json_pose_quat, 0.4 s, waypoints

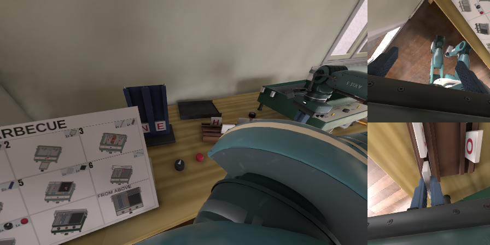R -15 -711 869, -1 1 -100, 62 -78 -1, 8. L 309 288 1110, 0 1 -100, 0 -100 -1, 110. Base. Head -50 36. Camera 86 -67 1193, 52 -62 -59, -77 -64 0
{"right": {"position": [-0.015, -0.711, 0.869], "rotation": [0.005, -0.944, -0.329, 0.003], "gripper": 0.008}, "left": {"position": [0.309, 0.288, 1.110], "rotation": [0.003, -1.000, -0.001, -0.001], "gripper": 0.110}, "base": [0.000, 0.000, 0.000], "head": [-0.873, 0.628]}

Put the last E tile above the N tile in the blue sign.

{"right": {"position": [0.004, -0.696, 0.942], "rotation": [0.004, -0.942, -0.335, 0.003], "gripper": 0.000}, "head": [-0.871, 0.626]}
